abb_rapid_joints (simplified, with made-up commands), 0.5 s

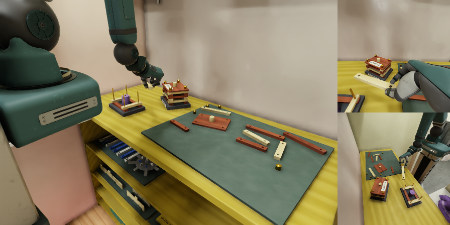R joints -7 33 144 -47 51, 497 90 173, 31 51 -80, 85 -53 -1, 7, tips 16 31 124, 15 61 126, 6 45 63. Torso joints 756. Base. Camera -106 -461 424, 72 55 -42, 60 -80 -1
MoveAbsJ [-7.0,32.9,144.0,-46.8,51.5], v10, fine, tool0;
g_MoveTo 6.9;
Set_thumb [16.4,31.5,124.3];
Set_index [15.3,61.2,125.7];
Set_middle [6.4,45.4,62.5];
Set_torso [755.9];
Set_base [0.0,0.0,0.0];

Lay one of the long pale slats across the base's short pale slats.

MoveAbsJ [-22.3,34.6,139.1,-44.5,54.6], v300, fine, tool0;
g_MoveTo 0.0;
Set_thumb [17.3,39.8,122.3];
Set_index [16.9,52.9,122.8];
